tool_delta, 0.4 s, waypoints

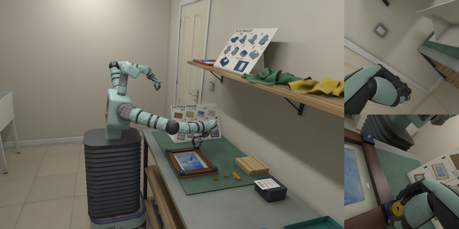R 217 738 1488, 0 100 0, -74 0 67, 32, tips 12 17 104, 20 62 106, 5 62 105. L -116 479 2089, 1 100 0, -96 1 -27, 0, tips 12 -36 104, 20 -41 105, 6 -43 105. Base. Camera 1635, 2 33 95, 100 -5 0

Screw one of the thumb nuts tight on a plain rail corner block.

R499501502500500500489t500507501i500494500m500492501 L500500500t500497499i499502500m500502499 B500500500
